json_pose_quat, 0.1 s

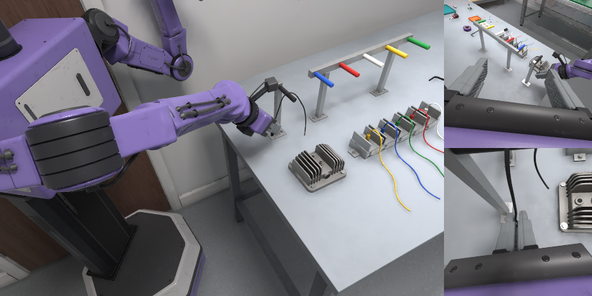R 553 175 881, 45 49 -74, 73 -68 0, 8. L 367 374 1172, 90 -25 -36, -28 -96 -3, 94. Camera 600 -403 1410, -23 66 -72, 97 22 -11
{"right": {"position": [0.553, 0.175, 0.881], "rotation": [0.145, -0.856, -0.372, -0.328], "gripper": 0.008}, "left": {"position": [0.367, 0.374, 1.172], "rotation": [0.068, 0.815, -0.128, 0.561], "gripper": 0.094}}

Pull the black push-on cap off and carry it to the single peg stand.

{"right": {"position": [0.553, 0.175, 0.880], "gripper": 0.000}}
